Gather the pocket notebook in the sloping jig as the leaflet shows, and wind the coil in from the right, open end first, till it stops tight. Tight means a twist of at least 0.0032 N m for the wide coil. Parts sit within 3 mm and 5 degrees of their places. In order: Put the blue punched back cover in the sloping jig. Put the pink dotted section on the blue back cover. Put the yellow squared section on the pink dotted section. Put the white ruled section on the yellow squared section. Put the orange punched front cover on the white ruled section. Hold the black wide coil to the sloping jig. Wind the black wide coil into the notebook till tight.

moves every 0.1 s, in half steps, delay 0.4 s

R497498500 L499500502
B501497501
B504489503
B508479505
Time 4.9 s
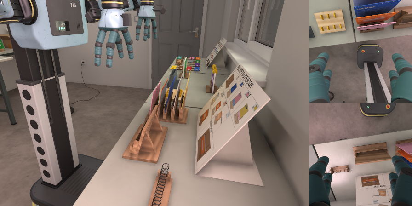C523 R472529399500600500535500594112t519434631i519566631m481566631r481434631e402484370 L492521495500600500465500406112t519566631i519434631m481434631r481566631e476477569

L496498492 B513468508
R498504490 B517458510
B520449513
B522443514
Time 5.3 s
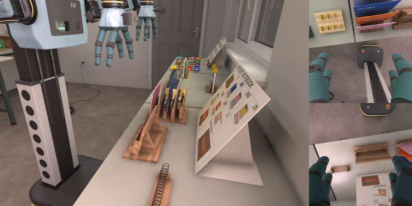C523 R472528398500600500535500594112t519434631i519566631m481566631r481434631e402484368 L492521494500600500465500406112t519566631i519434631m481434631r481566631e476477568

B524439516
B526436516
B526436516
B525437516
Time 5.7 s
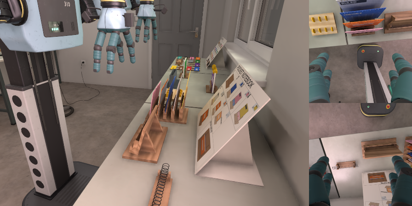C523 R476529380500600500532500595112t519434631i519566631m481566631r481434631e406484351 L492521477500600500468500405112t519566631i519434631m481434631r481566631e475477552

B524440515
B522445514
B519453512
B515461510
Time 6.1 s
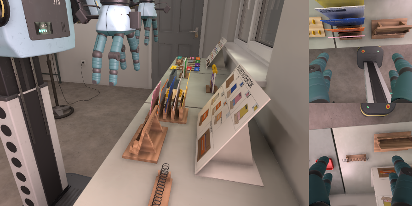C523 R482529356500600500528500596112t519434631i519566631m481566631r481434631e414484325 L494521454500600500473500404112t519566631i519434631m481434631r481566631e472477529

B511471507
B507481505
hold
hold
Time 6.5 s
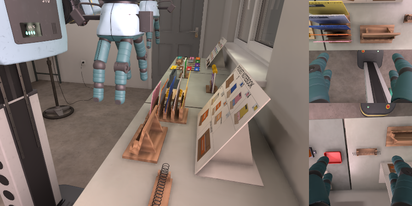C523 R488529335500600501524500597112t519434631i519566631m481566631r481434631e422484298 L496521432500600500477500403112t519566631i519434631m481434631r481566631e471477505

hold
hold
hold
hold
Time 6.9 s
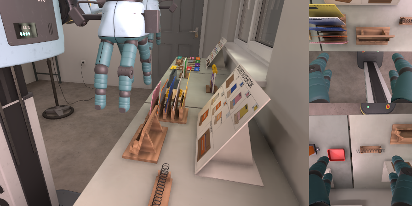C523 R490529331500600500523500597112t519434631i519566631m481566631r481434631e424484293 L497521428500600500478500403112t519566631i519434631m481434631r481566631e471477501

R488512511501492496500 L503504505500490500500t500488500i500512500m500512500r500488500
R479526529502482491500 L508510519498480499500
R468542546503470487500 L516518531497466497500t500489500i500511500m500511500r500489500
R462554556504462483500 L521522538497458497500t500489499i500510499m500510499r500490499
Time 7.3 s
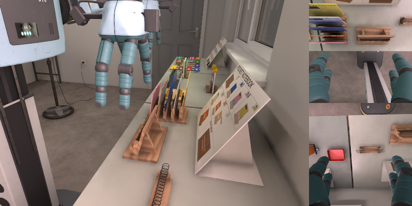C523 R490529332500600500523500597112t519434631i519566631m481566631r481434631e424484293 L497521429500600500478500403112t519566631i519434631m481434631r481566631e471477501

R458562561504458480500 L524526540495454496500t500489500i500511500m500511500r500489500
R457564563505456478500 L526526541495452496500t500489500i500511500m500511500r500489500
R454566563506454479500 L526528541495450496500t500488500i500512500m500512500r500488500
R453566564506454479500 L526528541497450497500t500488500i500511500m500511500r500489500
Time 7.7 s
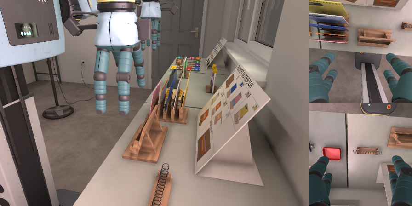C523 R487533336505600501512498599112t519434631i519566631m481566631r481434631e422486292 L498523432500600499490499401092t519554631i519446631m481446631r481554631e470478502

R453566564505454481500 L527528543497450497500t500488500i500511500m500511500r500489500
R455566564505454478500 L527526543497450497500t500488500i500512500m500512500r500488500
R458568561505456478500 L528526541495450496500t500488500i500512500m500512500r500488500
R459570557506456479500 L527528540495450496500t500488500i500512500m500512500r500488500
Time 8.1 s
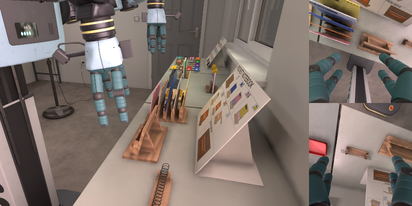C523 R480544346516599506487496599112t519434631i519566631m481566631r481434631e418490289 L503527438502600497517496402065t519540631i519458631m481458631r481542631e467481507

R461572551505456481500e490528497 L526528541498450496500t500488500i500512500m500512500r500488500
R466578545505458481500 L526526541498450496500t500495500i500513500m500513500r500487500
R472592537503470487500 L526526541498450496500t500494500i500506500m500506500r500494500e485504516
R478604531 L525528539495450496500i500506500m500506500r500494500
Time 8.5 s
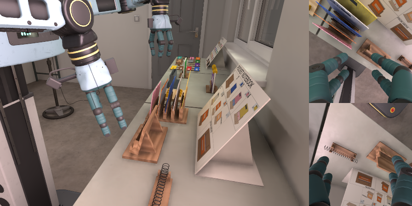C523 R474555356525596513462497592112t519434631i519566631m481566631r481434631e415495288 L508532445505600496544494410038t519525631i519471631m481471631r481529631e465484511

R484598520 L525528539495450496500t500496499i500505498m500505498r500495498
R489582514 L525526539495450496500t500491497i500514495m500514495r500486495
R493552505 L522526536497450497500t500500499i500502500m500502500r500498500
L519526534497450497500t500502501
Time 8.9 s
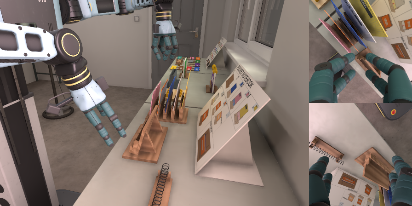C523 R469569364530593521443500582112t519434631i519566631m481566631r481434631e414501288 L512536452508600496567492426017t519516631i519482631m481482631r481518631e462486515

L517528530497450497500
L516530528497450497500t500502501
L520540529497458497500
L520552532497466497500
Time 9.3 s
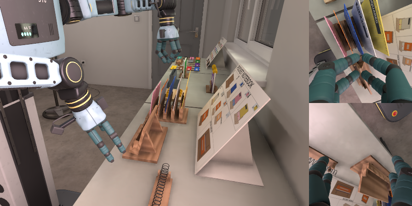C523 R467581366530593522442500581112t519434631i519566631m481566631r481434631e416507290 L517541458510599496585489448004t519511630i519490629m481490629r481510629e460487517

L517560527
L510560519500490497500
R497500500 L504544511
hold
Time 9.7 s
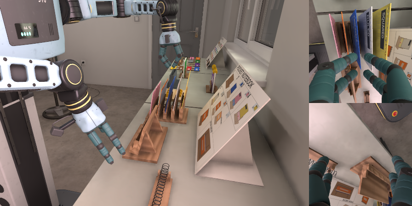C523 R467582366530593522442500581112t519434631i519566631m481566631r481434631e416508290 L520547463512599497595487473011t519514631i519487631m481487631r481513631e459489518

hold
hold
hold
hold
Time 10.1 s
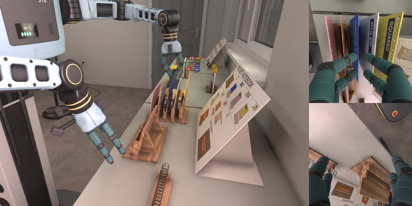C523 R467582366530593522442500581112t519434631i519566631m481566631r481434631e416508290 L522556466513599497597486479011t519514631i519487631m481487631r481514631e458492518

hold
R497498500
L496496499
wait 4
L499518502
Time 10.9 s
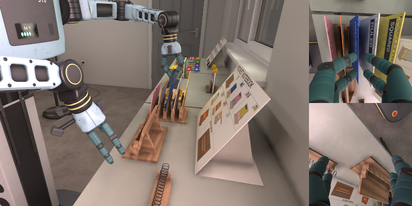C523 R467582366530593522442500581112t519434631i519566631m481566631r481434631e416508290 L522556466514599497597486479011t519514631i519487631m481487631r481514631e458492519

L499538502500502500500
L499550502
L499546502
L497536500
L497526500
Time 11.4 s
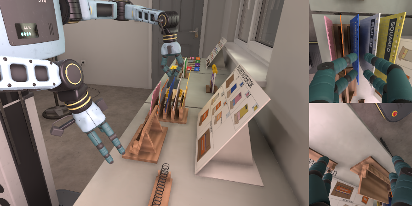C523 R467582366530593522442500581112t519434631i519566631m481566631r481434631e416508290 L522557466514599497597486479011t519514631i519487631m481487631r481514631e458492519

L497516500
hold
L498502499
hold
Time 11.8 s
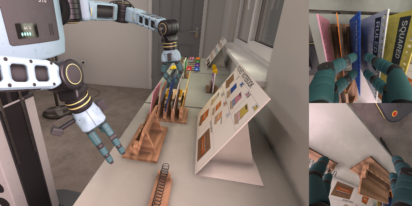C523 R467582366530593522442500581112t519434631i519566631m481566631r481434631e416508290 L522565467513599497597486478011t519514631i519487631m481487631r481514631e459494518

hold
hold
Lt500495500i500505500m500505500r500495500
hold
Lt500495500i500505500m500505500r500495500
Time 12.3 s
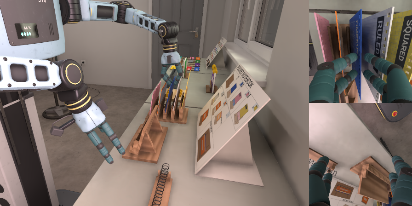C523 R467582366530593522442500581112t519434631i519566631m481566631r481434631e416508290 L522567467514599497597486478011t519514631i519487631m481487631r481514631e459495518

Lt500495500i500505500m500505500r500495500
Lt500495500i500505500m500505500r500495500
Lt500495497i500508496m500508496r500492496
Lt500485491i500524485m500524485r500477485
Lt500476484i500536472m500536472r500465472
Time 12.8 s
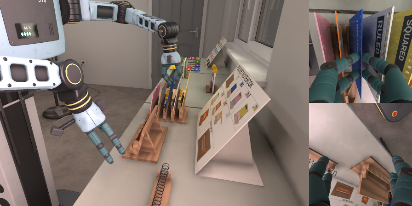C523 R467582366530593522442500581112t519434631i519566631m481566631r481434631e416508290 L522567467514599497597486478002t519509631i519491631m481491631r481509631e459495518

L500486500501500506500t500474482i500537469m500537469r500462469
L504464498503500513500t500475483m500536471e520484485
L505436494503500518500i500536471r500463470e525476476
L503414487505500517500e526470475
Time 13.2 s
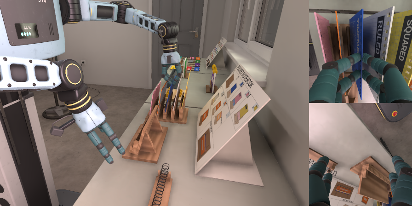C523 R467582366530593522442500581112t519434631i519566631m481566631r481434631e416508290 L522567467513599497597486478000t519506630i519494630m481494630r481506630e459495518

L498396480504500514500e519470480
L493382474502500510500e516462480
L486384457502500507500e520466475
L473402432e525468469
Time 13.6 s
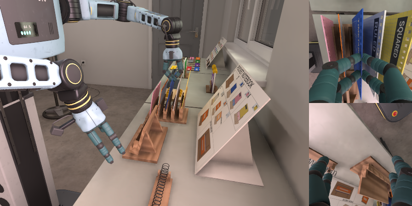C523 R467582366530593522442500581112t519434631i519566631m481566631r481434631e416508290 L523561466506600498597493478000t519505629i519495630m481495630r481506630e461493516

L461438409e530478463
L449474391e531480458
R498500499 L444502382501500498500e534492455
L441516379e538492444
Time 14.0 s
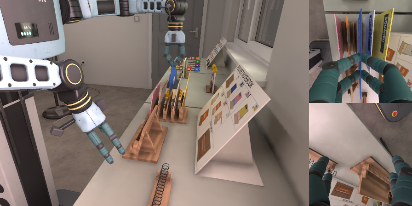C523 R467582366530593522442500581112t519434631i519566631m481566631r481434631e416508290 L522543461501600500598499478000t519505629i519495630m481495630r481505630e463487513

L441522379
L441524379498500499500
L441524379498500499500
L441526379500500497500
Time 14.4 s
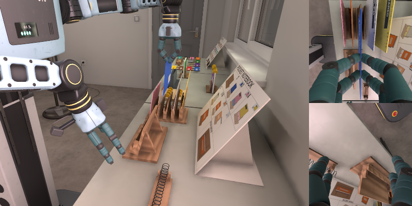C523 R467582366530593522442500581112t519434631i519566631m481566631r481434631e416508290 L515538444501600501598499478000t519505629i519495630m481495630r481505630e468484507

L443534386501500498500
L450546397506500499500
L458556419509500502500
L470558442512500502500
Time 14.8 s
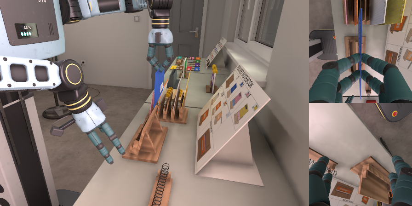C523 R467582366530593522442500582112t519434631i519566631m481566631r481434631e416508290 L504543422503600501598498478000t519505629i519495630m481495630r481505630e476483493

L479548465509500502500
L490528484
hold
hold
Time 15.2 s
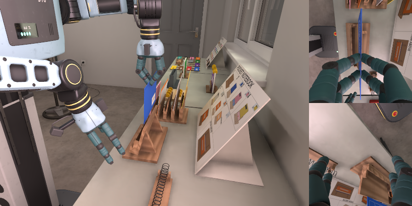C523 R467582366530593522442500582112t519434631i519566631m481566631r481434631e416508290 L498550408502600505598499478000t519505629i519495630m481495630r481505630e480485482

hold
Lt500477485r500464469
hold
hold
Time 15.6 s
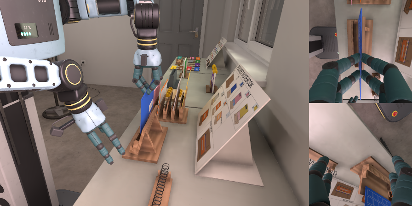C523 R467582366530593522442500581112t519434631i519566631m481566631r481434631e416508290 L496555405502600509598500478000t519505629i519495630m481495630r481505630e482487475

hold
hold
L499500504
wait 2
L499498502
hold
L497502500
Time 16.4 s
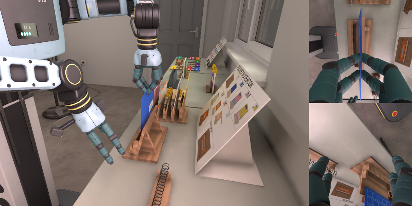C523 R467582366530593522442500581112t519434631i519566631m481566631r481434631e416508290 L496555405502600508598500478000t519505629i519495630m481495630r481505630e482487475

L492518501500500497500
L486538501498500496500
L486548501
L489546501
L493534496
L494520492
